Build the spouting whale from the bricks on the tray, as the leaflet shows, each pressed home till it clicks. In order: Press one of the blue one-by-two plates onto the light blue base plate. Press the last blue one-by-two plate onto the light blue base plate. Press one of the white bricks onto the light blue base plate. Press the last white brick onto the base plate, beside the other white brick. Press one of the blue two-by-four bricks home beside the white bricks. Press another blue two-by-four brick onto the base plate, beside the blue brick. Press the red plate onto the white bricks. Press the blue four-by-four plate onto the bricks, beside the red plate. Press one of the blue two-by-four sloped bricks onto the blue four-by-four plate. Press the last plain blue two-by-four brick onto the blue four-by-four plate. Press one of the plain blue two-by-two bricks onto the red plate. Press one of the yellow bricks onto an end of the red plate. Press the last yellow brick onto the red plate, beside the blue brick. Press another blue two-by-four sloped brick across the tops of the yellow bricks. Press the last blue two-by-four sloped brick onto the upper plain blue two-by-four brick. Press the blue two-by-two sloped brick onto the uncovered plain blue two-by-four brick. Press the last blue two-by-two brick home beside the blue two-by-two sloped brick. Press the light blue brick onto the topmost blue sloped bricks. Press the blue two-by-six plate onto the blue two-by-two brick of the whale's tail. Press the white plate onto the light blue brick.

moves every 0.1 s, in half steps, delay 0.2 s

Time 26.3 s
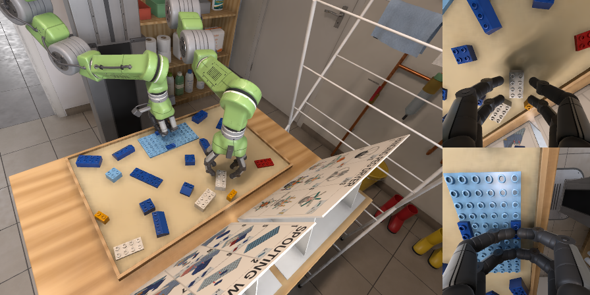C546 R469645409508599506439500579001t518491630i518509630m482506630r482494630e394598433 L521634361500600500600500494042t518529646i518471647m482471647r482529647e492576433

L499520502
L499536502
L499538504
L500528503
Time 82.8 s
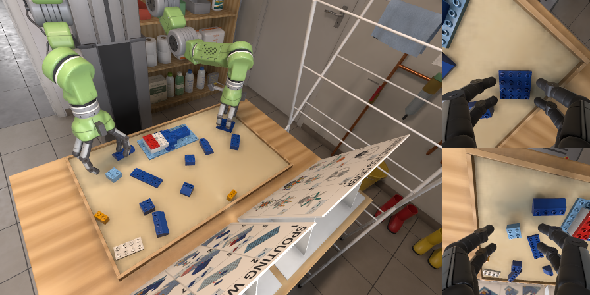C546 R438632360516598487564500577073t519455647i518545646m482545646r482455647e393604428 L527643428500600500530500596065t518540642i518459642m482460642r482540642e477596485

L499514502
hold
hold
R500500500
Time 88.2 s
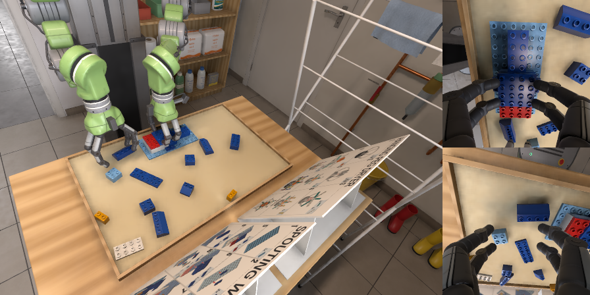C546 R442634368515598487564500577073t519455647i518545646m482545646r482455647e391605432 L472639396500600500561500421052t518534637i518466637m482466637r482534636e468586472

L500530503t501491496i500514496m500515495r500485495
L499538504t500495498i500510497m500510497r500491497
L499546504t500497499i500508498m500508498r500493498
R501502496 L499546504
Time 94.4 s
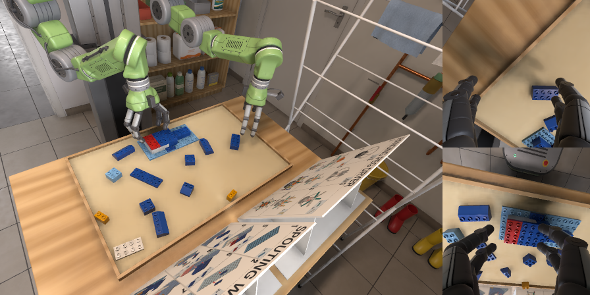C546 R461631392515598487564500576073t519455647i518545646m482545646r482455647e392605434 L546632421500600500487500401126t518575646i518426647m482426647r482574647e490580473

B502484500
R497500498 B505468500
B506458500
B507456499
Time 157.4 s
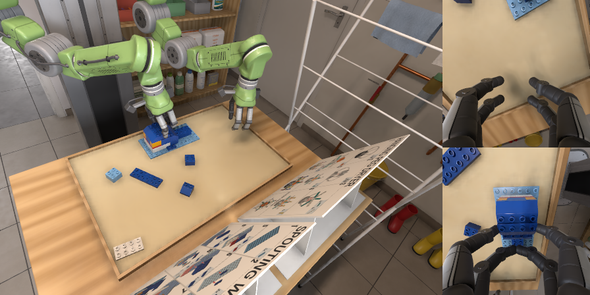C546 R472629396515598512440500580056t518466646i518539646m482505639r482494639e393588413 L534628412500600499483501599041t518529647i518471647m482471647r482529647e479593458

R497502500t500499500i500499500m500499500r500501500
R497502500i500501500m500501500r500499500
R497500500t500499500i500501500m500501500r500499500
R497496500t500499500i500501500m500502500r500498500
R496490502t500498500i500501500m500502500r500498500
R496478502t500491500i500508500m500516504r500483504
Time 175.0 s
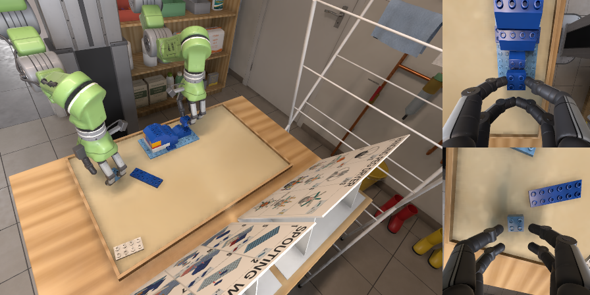C546 R439637352500600500584500446041t518471647i518529647m482529647r482471647e388597405 L492629412500600500440500580025t519520646i518479646m482495640r482505641e455595474

L499528502500502500500e495508506
L497524500e496506505
L494516501
L496508502t499469484i501544475
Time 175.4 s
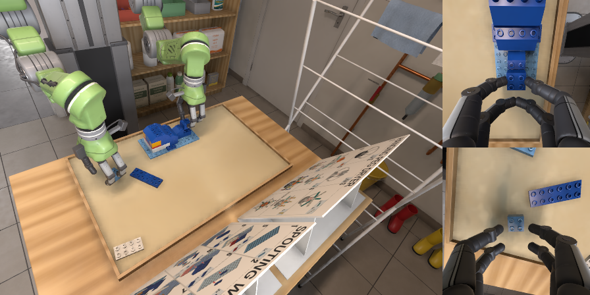C546 R439637352500600500584500446041t518471647i518529647m482529647r482471647e388597405 L492634412500600500441500581025t519520646i518479646m482495640r482505641e455597475

L499504502i501544475
L499506502i501544475e499498502
L499508502i501544475e498496503
L499508502i501544475e498498503
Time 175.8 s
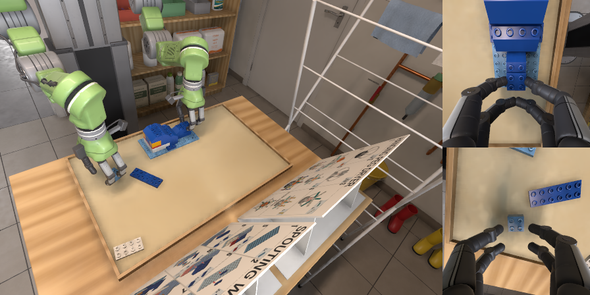C546 R439637352500600500584500446041t518471647i518529647m482529647r482471647e388597405 L492636412500600499441500581025t518520646i518479646m482495640r482505641e454597475

L499508502i501544475e499500502
Li501544475e499502502
Li501544475
Li501544475
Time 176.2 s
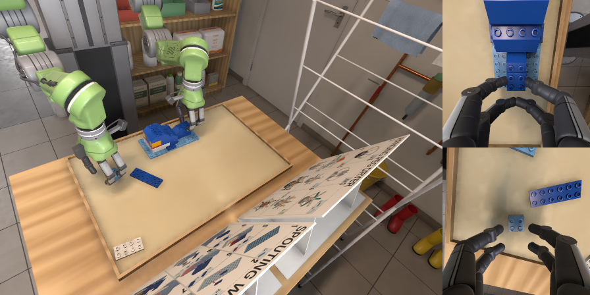C546 R439637352500600500584500446041t518471647i518529647m482529647r482471647e388597405 L492636412500600499441501581024t518520646i518479646m482495640r482505641e454596476

R500502500 Lt500476489i501535483m500519489r500481489
R500512500 L499504502t500491497i500513496m500507497r500493497
R499524502 L499500502t500501500i500500501m500499500r500501500
R499524502 Lt500501500i500499500
R499518502 L499500502t500501500i500499500m500499500r500501500
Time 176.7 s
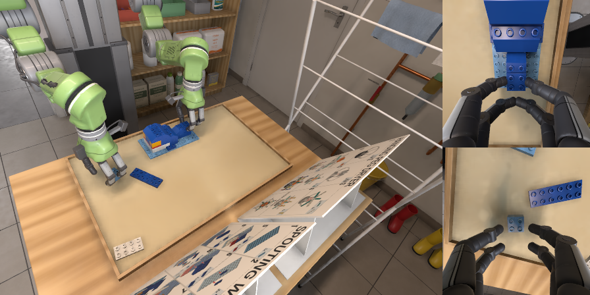C546 R439639352500600500584500446041t518471647i518529647m482529647r482471647e388598405 L492636412500600499441500581026t518521646i518478646m482494641r482505641e454596476

R499510502 L499496502t500502500i500499500m500499500r500501500
L499490502t500505500i500495500m500492501r500508501
L499476502t500512500i500488499m500481503r500520503
L501466498t500513500i500487499m500476504r500524504
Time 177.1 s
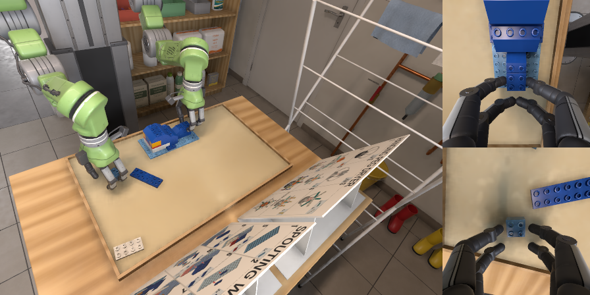C546 R439642352500600500584500446041t518471647i518529647m482529647r482471647e387600405 L492636412500600500441500581031t518524646i518476647m482492641r482508642e454596475

R499498502 L515472481t500508501i500492500m500480504r500520504
L527488465t500503500r500512502
L526500467m500494501
L516510479r500503500
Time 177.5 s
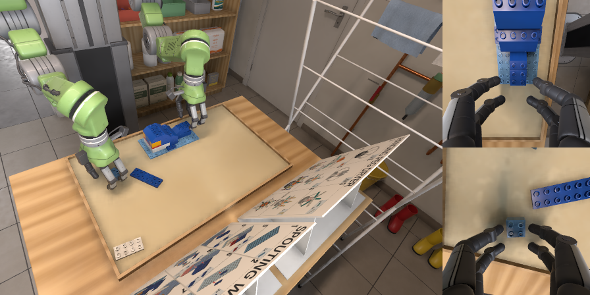C546 R439642352500600500584500446041t518471647i518529647m482529647r482471647e387600405 L494630409500600500441500581056t518536647i518464646m482468646r482532646e457592471

Re500502500 L506522492e502502497
L500532500
L496530505
L498530506
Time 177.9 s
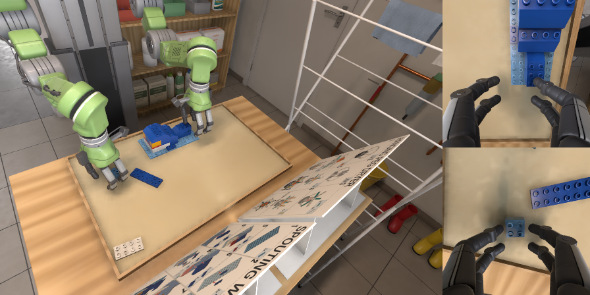C546 R439642351500600500584500446041t518471647i518529647m482529647r482471647e387600405 L497634405500600500441500581056t518536646i518464647m482465646r482535646e459593468

L499532504t501501502
L499528504
L498514503t501502503
L498498503t501502504
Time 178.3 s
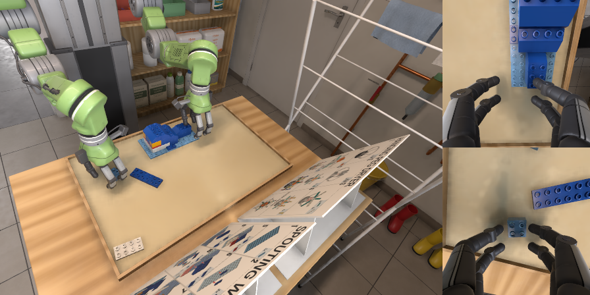C546 R439642352500600499584500446041t518471647i518529647m482529647r482471647e387600405 L497634405498600500441499581055t518535644i518464647m482465646r482536646e459593467

L499486502
L496478502t501503502
L496480502
Lt500500499
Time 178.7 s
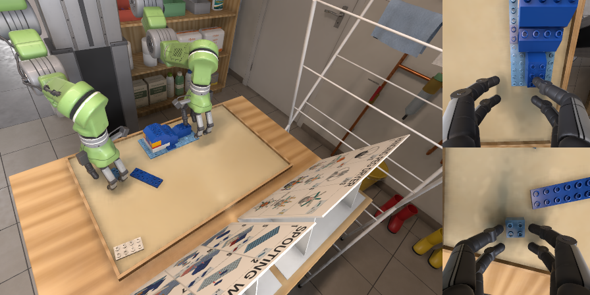C546 R439643351500600500584500446041t518471647i518529647m482529647r482471647e387600405 L497633405499600500441499581056t519536648i518464647m482465646r482536646e459592468

Lt499499498
hold
hold
L499498502
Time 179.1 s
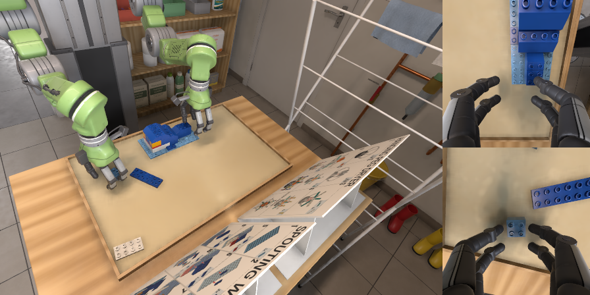C546 R439642352500600500584500446041t518471647i518529647m482529647r482471647e387600405 L497631405500600500441500581056t519536647i518464647m482465646r482536646e459591468

R499500502t500506500i500494500m500494500r500506500 L500496500500506500500
Rt500512500i500489500m500489500r500511500 L504494498500514500500
R499502502t500513500i500488500m500488500r500512500 L513494493500530500500
Rt500505500 L524494485498550499500
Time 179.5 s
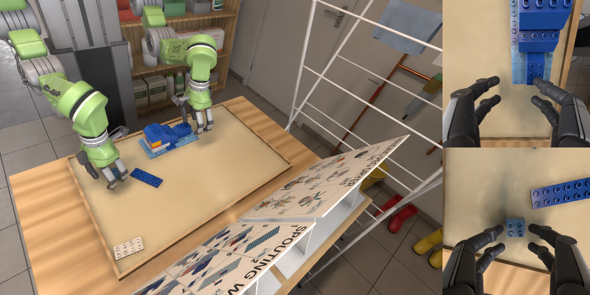C546 R439642352500600500584500446035t518475647i518526647m482526647r482474647e387600405 L497631405500600500444500583056t518536647i518464647m482465646r482536646e459591467

Rt500511495i500483493m500486494r500513494 L533496477498568499500
Rt500523488i500467483m500473485r500527485 L540500470500584500500
R499500502t500531483i500457474m500466477r500534478 L542504469501586498500
R499494502i500458475m500476484r500524485 L537506475498578499500
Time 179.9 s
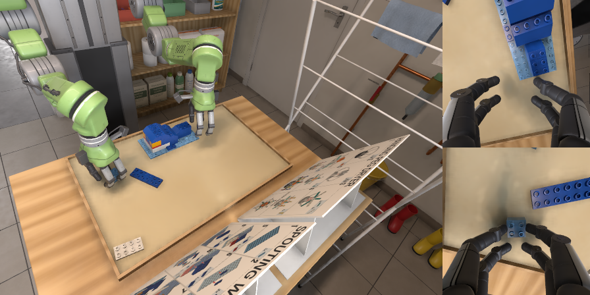C546 R439643352500600500584500446026t518479647i518522647m482511644r482489644e387600405 L503630401500600500481500598056t518536647i518464647m482465646r482536646e464587462

R501478506t500532484i500456474m500475485r500525485 L526508482498560499500
R505456514500502500500e504494498 L516510489498540499500e509490489
R515444529500506500500 L508508496498522499500
R527442546500512500500
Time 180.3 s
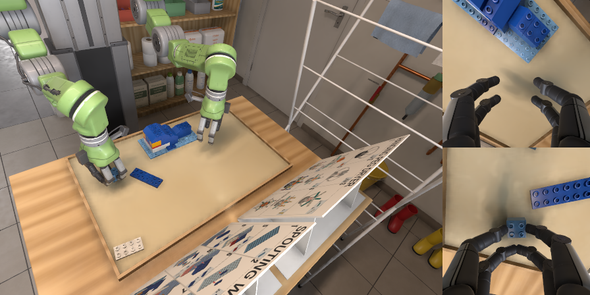C546 R439640352500600500584500446024t518481646i518521646m482505640r482495640e388599405 L510632395499600500533500594056t518536647i518464647m482465646r482536646e467585457

R538444565500516500500
R549446581500520500500 L499500502
R555454590502524501500
R556464594503524500500
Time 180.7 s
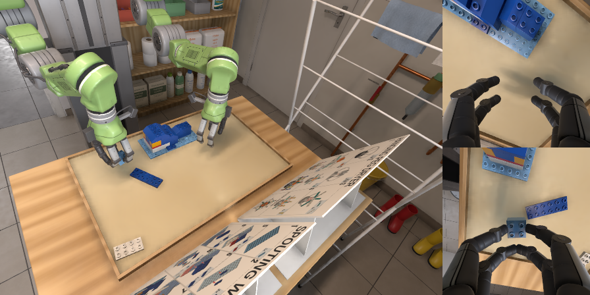C546 R446627363500600499578499438024t518481646i518521646m482505641r482495641e390592408 L511633395500600500539500592056t518536647i518464647m482465646r482536646e468584457

R551478587501522498500
R544494577501520498500
R533506558501516498500
R522510537501510498500
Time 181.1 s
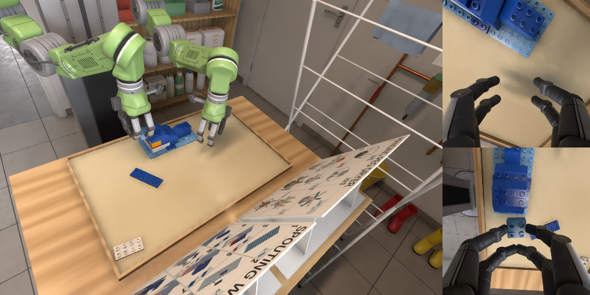C546 R458621382500600499567500425024t518481646i518521646m482505641r482495641e393587412 L511633395500600500539501592056t518536647i518464647m482465646r482536646e468584457

R510508520
hold
hold
hold
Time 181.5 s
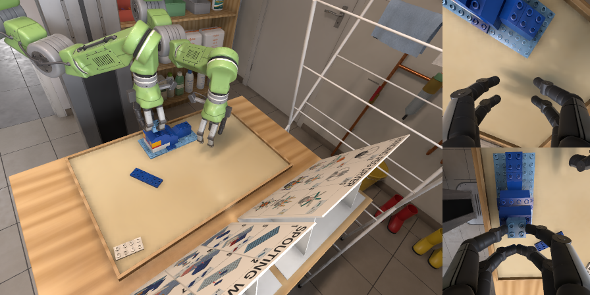C546 R462623389500600499562500421024t518481646i518521646m482505641r482495641e394588413 L511633395500600500538501592056t518536647i518464647m482465646r482536646e468584457

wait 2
Lm500499500
Lt500506502i500494502m500494502r500506502
R499498502500502500500 Lt500518503i500482503m500482503r500518503
Lt500529501i500470501m500470501r500530501
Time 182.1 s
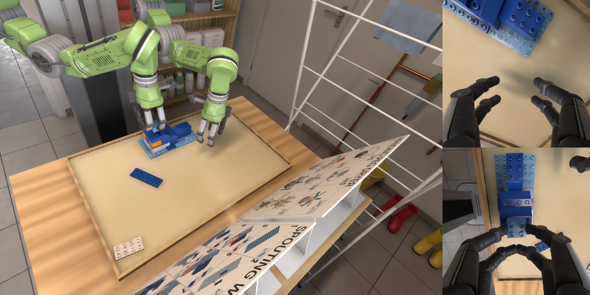C546 R462623389500600500562500421024t518481646i518521646m482505641r482495641e394588413 L511633395500600500538501592056t518536647i518464647m482464646r482536647e468584457

R499498502500500500500 Lt500527499i500469498m500469498r500531498
Lt500519497m500479497r500521497
Rm500476484r500524484 Lt500510498
hold
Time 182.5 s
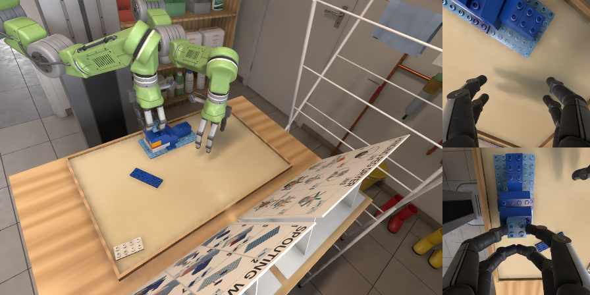C546 R462623389500600500561500421024t518481646i518521646m482505641r482495641e394588413 L511633395500600500538501592119t518567648i518432648m482432648r482568648e468584457

R497500500r500523484
Rm500477484
Lt500494500i500502500m500503500r500497500
R496504502m500476484 Lt500489500i500508500m500508500r500492500
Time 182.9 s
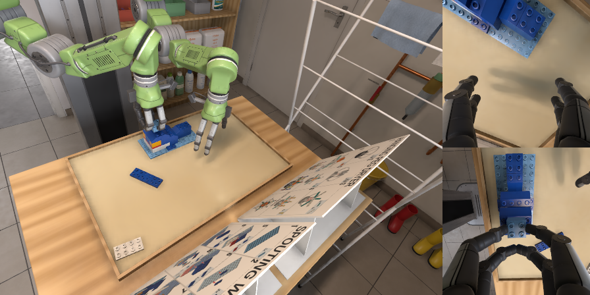C546 R462623389500600500561500421024t518481646i518521646m482505641r482495641e394588413 L511633395500600500538501592126t518574647i518427647m482427647r482573647e468584457

R496508502 L499496502t500489500i500511500m500512500r500488500
R496508502r500524484 Lt500491499i500510499m500511499r500489499
R497506500 Lt500493499i500510499m500511499r500489499
R499506502 Lt500495500i500510500m500511500r500489500
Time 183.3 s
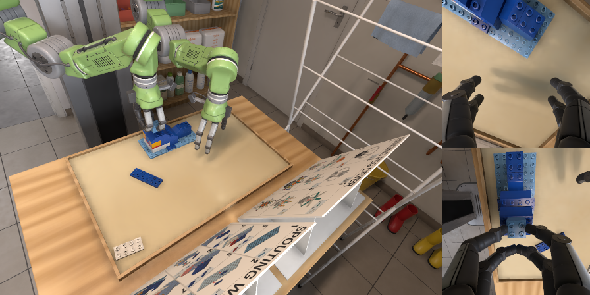C546 R462624389500600500561500421024t518481646i518521646m482505641r482495640e394590413 L511632395500600499538501592110t518563647i518436647m482437647r482563647e468584457

R497508500m500475484 Lt500495500i500512500m500513500r500488500
R497510500 Lt500494500i500512500m500513498r500487498
R497510500 Lt500493500i500511496m500512493r500488493
R497510500 Lt500492500i500512490m500513486r500487487
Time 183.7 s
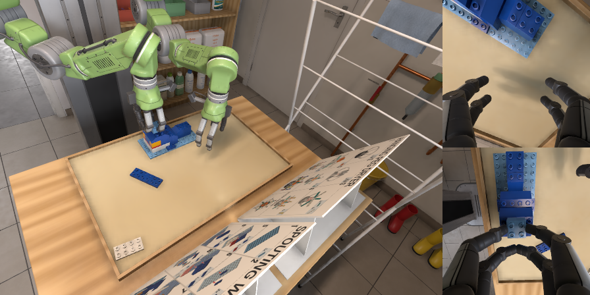C546 R462625389501600500561499421024t518481646i518521646m482505641r482495640e394590413 L511632395500600499538501592090t518555647i518449647m482451646r482549646e468584457

Lt500491499i500513485m500512487r500488487
Lt500491495i500512488m500509491r500490491
R497508500 Lt500491491i500504493m500503496r500497496
Lt500490488i500503498m500502499r500498499
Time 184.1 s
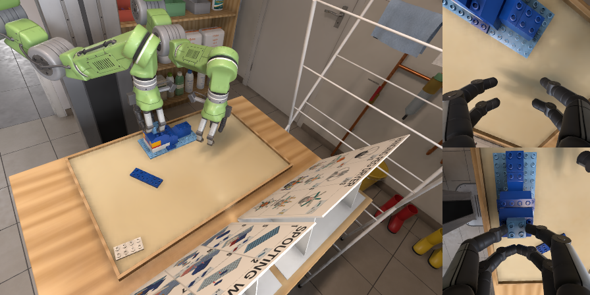C546 R462625389501600500561499421024t518481646i518521646m482505641r482495640e394591413 L511632395500600499538501592062t518544646i518466635m482469633r482532633e468584457

Lt500489489i500502500
Lt500492498i500506499m500505499r500495499
Lt500494503i500515495m500514495r500486495
Lt500506503i500500499m500500501r500500499
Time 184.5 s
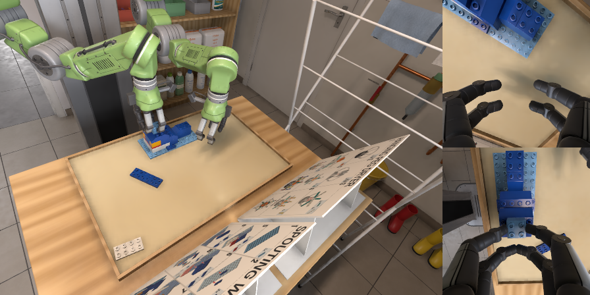C546 R462625389501600500561499421024t518481646i518521646m482505641r482495640e394591413 L511632395500600499538501592044t518531632i518471631m482471631r482529631e468584457

Lt500501495i500496501m500496501r500504501
R497506500t500520492i500471487m500484491r500516491 Lt500499494m500493502
R497502500t500504499i500494499m500497499r500503499 Lt500496496
R497500500t500499500i500501500m500501500r500499500 Lt500499500i500504499m500504499r500496499
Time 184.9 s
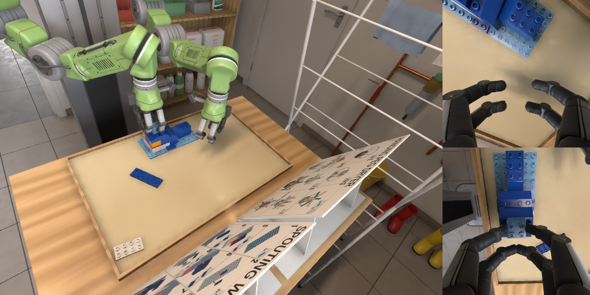C546 R462625389501600500562499421024t518480646i518521646m482505641r482495641e394591413 L511632395500600499538501592041t518531633i518474630m482474630r482526630e468584457

R497500500t500499500i500501500m500501500r500499500 Lt500499500i500499500m500499500r500501500
R497498500t500499500i500501500m500501500r500499500e499490502 Le500502500
R497496500t500498500i500502500m500502500r500498500e499486502 Le500504500
R499488502t500493500i500507500m500512502r500488502
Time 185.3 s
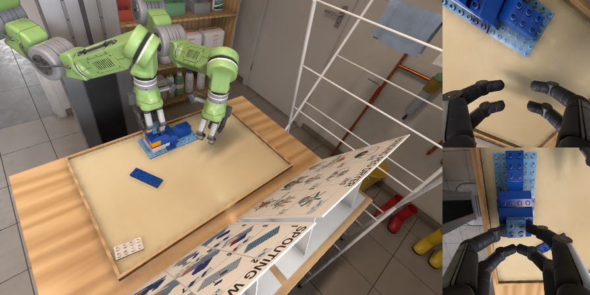C546 R462625389500600500561500421029t518478647i518523647m482507642r482493641e394590413 L511633395500600500538501592038t518528631i518474630m482474630r482526630e468585457

R499474502t500487500i500512500m500522504r500479504
R505466494t500488500i500511500m500523504r500477504
R518476476t500494500m500517503r500483503
R527492465t500498500i500503500m500510501r500490501
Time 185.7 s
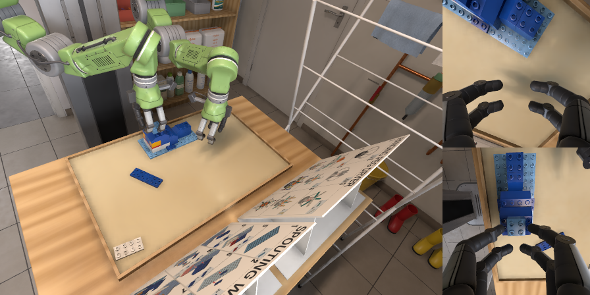C546 R462621389500600500561500421047t518468647i518532647m482522645r482478644e394585413 L511632395500600500538501592040t518528631i518472630m482472630r482528630e468585457

R523504470
R512514481
R500526493
R496532499m500501500 L496498502
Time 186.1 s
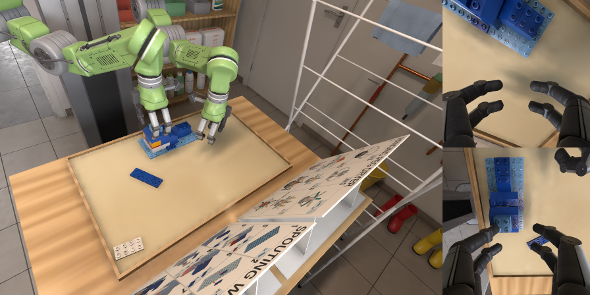C546 R467620383500600500562500421055t518464647i518536647m482535646r482465646e400585409 L511633395500600500538501592040t518528631i518472630m482472630r482528630e468585457

R494530501
R493536502t501499501
Rt501498502
R496528499r500499500
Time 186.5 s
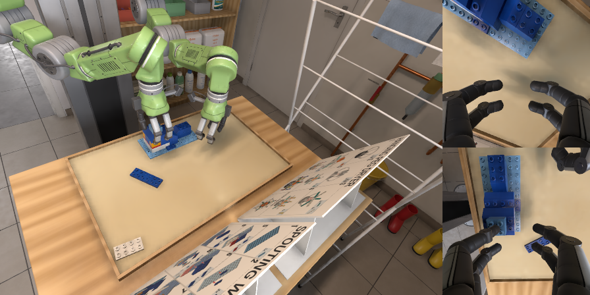C546 R467623382501600501562500421054t518466645i518536647m482536646r482465646e401587409 L511632395500600499538501592040t518528631i518472630m482472630r482528630e468585457

R497512500t501496503
R499498502t501496503
R499486502t501496503
R498480503
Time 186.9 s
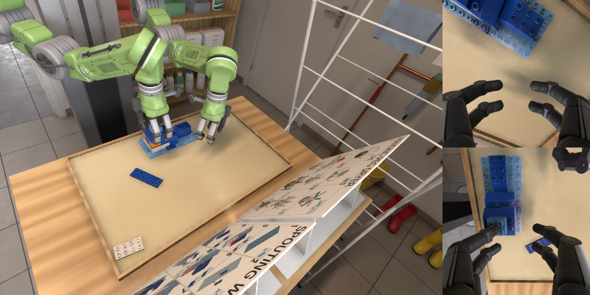C546 R467623382500600502562502421054t519465646i518536647m482536646r482464646e401586409 L511633395500600499538501592040t518528631i518472630m482472630r482528630e468585457

R496482505t500498501
Rt499501499
hold
Rt500502498
